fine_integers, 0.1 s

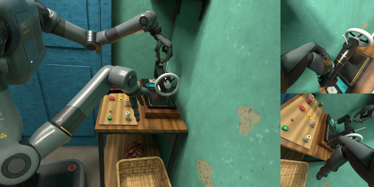R 519 -124 135, 31 -16 -94, 49 87 1, 96, tips 17 -13 122, 29 106 123, 6 107 125, -18 107 121. L 700 151 273, 0 1 -100, -86 51 1, 17, tips 18 -30 123, 25 -63 124, 6 -64 124, -13 -40 60. Base. Camera 332 -662 548, 27 82 -50, 96 -25 10
51924,-12446,13486,7133,27026,-1150,9600,1692,-1274,12193,2906,10599,12349,560,10703,12460,-1797,10684,12107,69998,15070,27344,15612,-27255,-127,1664,1784,-3041,12313,2498,-6309,12413,560,-6401,12401,-1326,-4049,6047,0,0,0

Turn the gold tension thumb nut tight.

51946,-12455,13459,7134,27031,-1158,9600,1682,-1267,12195,2905,10593,12351,560,10697,12462,-1797,10676,12109,69989,15135,27341,8620,-30145,-87,164,1762,-4276,11966,2403,-5662,12230,560,-5709,12114,-1322,-4047,5913,3,0,-6
